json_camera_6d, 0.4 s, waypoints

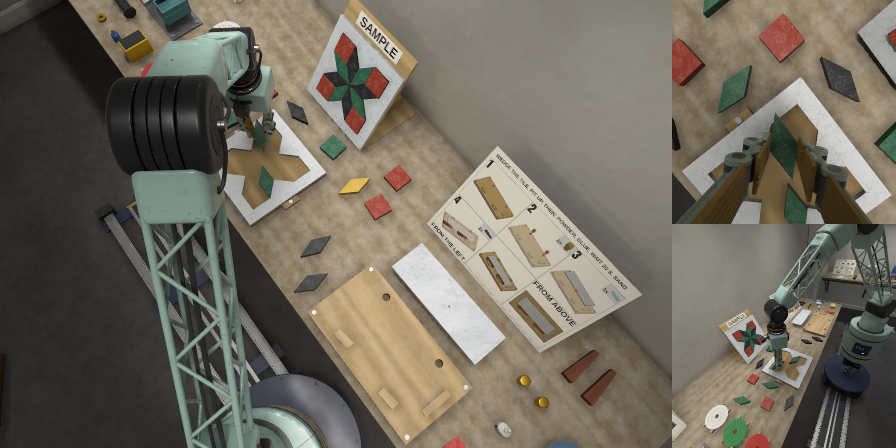R -207 -252 1349, 1 31 95, 99 14 -6, 37. Base. Camera 1272, -1 -33 -94
{"arm": {"position": [-0.207, -0.252, 1.349], "rotation": [0.155, -0.940, 0.303, 0.988, 0.145, -0.058], "gripper": 0.037}, "base": [0.000, 0.000, 0.000]}

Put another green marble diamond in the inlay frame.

{"arm": {"position": [-0.213, -0.226, 1.354], "rotation": [0.154, -0.933, 0.324, 0.988, 0.143, -0.057], "gripper": 0.028}, "base": [0.001, 0.000, 0.000]}
